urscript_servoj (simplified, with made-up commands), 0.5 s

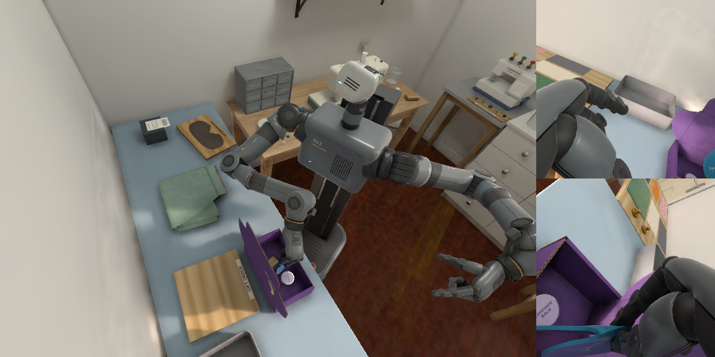R joints 52 31 -62 124 23 -86 27, 494 61 153, 35 -25 -90, 59 81 1, 0, tips 15 36 124, 24 50 125, 6 45 63, -14 42 56. L joints -55 61 78 120 134 -71 24, 340 445 345, 14 -79 -60, -98 -18 0, 71, tips 17 13 122, 29 -105 124, 6 -44 75, -13 -40 67. Torso joints 606. Base. Camera 842 190 1046, -53 -34 -78, -60 80 6
right: servoj([0.9094, 0.5420, -1.0893, 2.1637, 0.3990, -1.5058, 0.4634])
right: rq_move(255)
right: set_thumb([0.015, 0.036, 0.124])
right: set_index([0.024, 0.050, 0.125])
right: set_middle([0.006, 0.045, 0.063])
right: set_ring([-0.014, 0.042, 0.056])
left: servoj([-0.9591, 1.0667, 1.3686, 2.0963, 2.3438, -1.2381, 0.4230])
left: rq_move(67)
left: set_thumb([0.017, 0.013, 0.122])
left: set_index([0.029, -0.105, 0.124])
left: set_middle([0.006, -0.044, 0.075])
left: set_ring([-0.013, -0.040, 0.067])
set_torso([0.606])
set_base([0.000, 0.000, 0.0000])

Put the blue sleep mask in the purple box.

right: servoj([0.7787, 0.6020, -1.1860, 2.1231, 0.2501, -1.3436, 0.4757])
right: set_thumb([0.018, 0.052, 0.119])
right: set_index([0.022, 0.034, 0.118])
right: set_ring([-0.013, 0.043, 0.056])
left: rq_move(68)
left: set_index([0.029, -0.105, 0.123])
set_base([0.000, 0.000, -0.0001])
